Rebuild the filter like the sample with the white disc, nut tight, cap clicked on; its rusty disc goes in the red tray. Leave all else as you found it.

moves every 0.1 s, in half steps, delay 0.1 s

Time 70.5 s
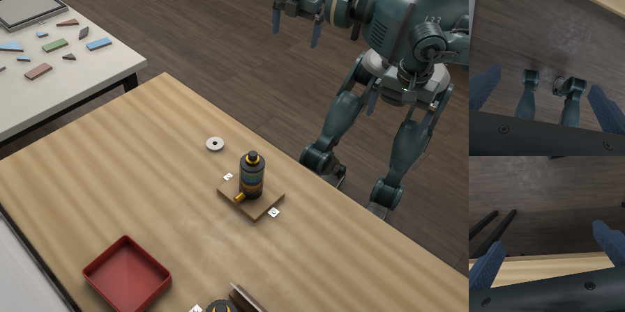C548 R542657503499600500581501442110e520616573 L596666427501600499419501558110e669624426

hold
B503499500
B511498501
B522495503
B533492504
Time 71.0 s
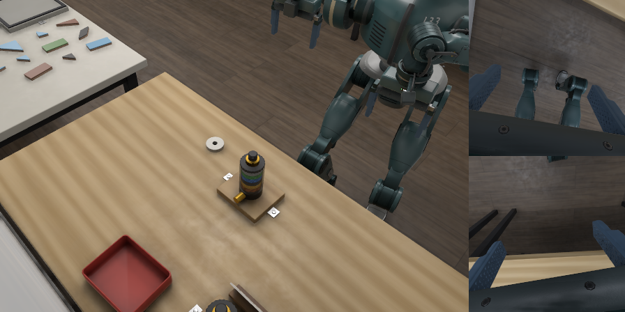C548 R540657501499600500581501442110e519616571 L594666426500600499419501558110e668624425

B543490505
B551489506
B558487507
B562486507
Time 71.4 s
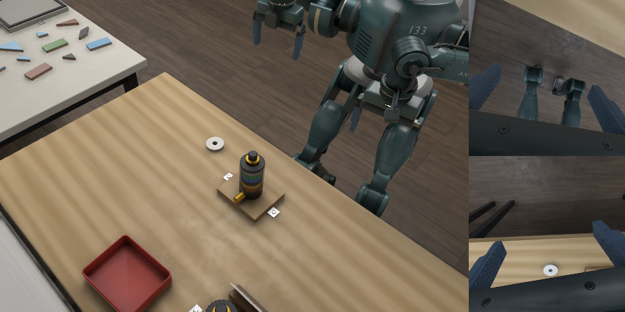C548 R526657486499600500582501443110e505616558 L582666412500600499418501557110e657624413

B565485508
B567485508
B566485508
B563486507
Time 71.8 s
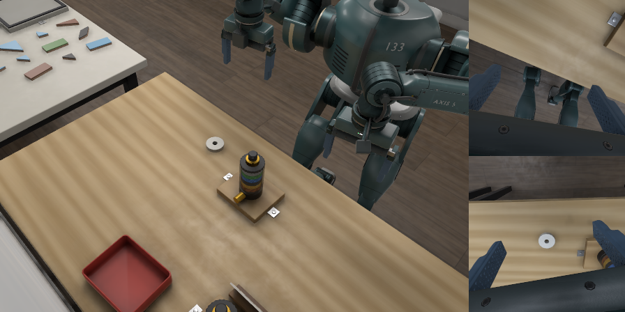C548 R506657464499600500584501445110e484616536 L563666391501600500416501555110e638624395

B557487507
B551489506
B543490505
B534492504
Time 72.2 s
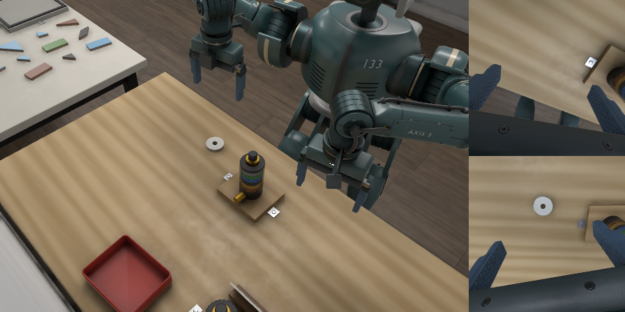C548 R489657445499600500585501447110e465616516 L548666373501600500415501553110e622624378

B524495503
B513497501
hold
hold
